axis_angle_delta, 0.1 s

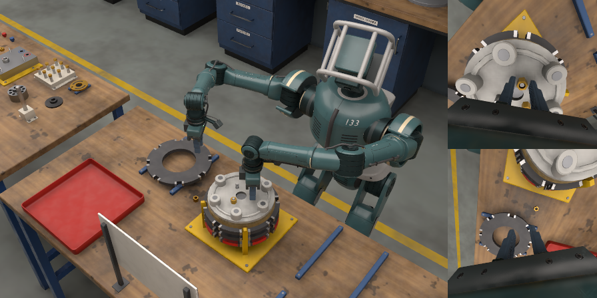R 420 -379 232, 0 0 -100, 87 49 0, 29. L 441 -110 186, 1 1 -100, 78 63 2, 29. Base. Camera 1380 627 1490, -54 -50 -68, -65 76 -3

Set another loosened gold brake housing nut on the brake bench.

right position: 0.0 0.0 0.0
left rotation: 0.01 0.01 -1.00 28.5
